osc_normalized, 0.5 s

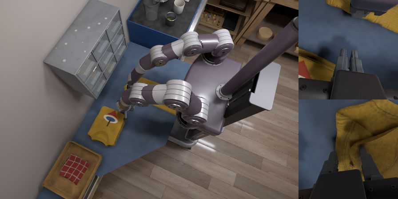R 451 81 786, -2 7 -100, 33 -94 -7, 46. L 427 200 850, 6 -25 -97, -97 -25 0, 9. Base. Camera 164 445 1957, 13 -30 -94, -91 -41 0

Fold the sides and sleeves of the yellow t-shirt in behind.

[-0.017, 0.059, -0.001, 0.000, 0.000, 0.000, 0.02, -0.025, 0.072, 0.018, 0.028, 0.011, 0.050, 0.46, 0.000, 0.000, 0.000]
